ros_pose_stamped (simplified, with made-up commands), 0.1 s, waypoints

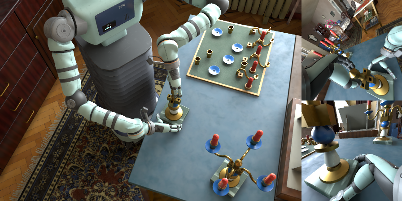R 504 -15 14, -35 68 -64, 89 45 -1, 81, tips 20 -24 96, 19 98 99, 6 97 102. L 482 25 218, -1 0 -100, -98 22 1, 34, tips 13 -16 105, 20 -62 105, 6 -62 106. Base. Camera 986 -366 1258, -44 24 -87, 57 82 -6
right_pose: {position: {x: 0.5041, y: -0.0147, z: 0.0138}, orientation: {x: -0.477, y: -0.770, z: -0.218, w: 0.364}}
right_gripper: {position: 0.0806}
right_thumb: {thumb_x: 0.0202, thumb_y: -0.0238, thumb_z: 0.0959}
right_index: {index_x: 0.0191, index_y: 0.0975, index_z: 0.0990}
right_middle: {middle_x: 0.0065, middle_y: 0.0972, middle_z: 0.1019}
left_pose: {position: {x: 0.4824, y: 0.0251, z: 0.2183}, orientation: {x: 0.626, y: -0.780, z: 0.000, w: 0.004}}
left_gripper: {position: 0.0338}
left_thumb: {thumb_x: 0.0132, thumb_y: -0.0159, thumb_z: 0.1051}
left_index: {index_x: 0.0196, index_y: -0.0624, index_z: 0.1051}
left_middle: {middle_x: 0.0058, middle_y: -0.0622, middle_z: 0.1057}
base: {forward: 0.0000, left: 0.0000, turn_left: 0.000}

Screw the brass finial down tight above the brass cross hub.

right_pose: {position: {x: 0.5022, y: -0.0145, z: 0.0100}, orientation: {x: -0.471, y: -0.774, z: -0.219, w: 0.362}}
right_thumb: {thumb_x: 0.0107, thumb_y: -0.0152, thumb_z: 0.0990}
right_index: {index_x: 0.0178, index_y: 0.0728, index_z: 0.1050}
right_middle: {middle_x: 0.0067, middle_y: 0.0801, middle_z: 0.1048}
left_pose: {position: {x: 0.4833, y: 0.0251, z: 0.2177}, orientation: {x: 0.721, y: -0.692, z: -0.001, w: 0.003}}
left_gripper: {position: 0.0335}
left_thumb: {thumb_x: 0.0135, thumb_y: -0.0159, thumb_z: 0.1050}
left_index: {index_x: 0.0196, index_y: -0.0626, index_z: 0.1051}
left_middle: {middle_x: 0.0058, middle_y: -0.0618, middle_z: 0.1056}
base: {forward: 0.0000, left: 0.0001, turn_left: 0.000}
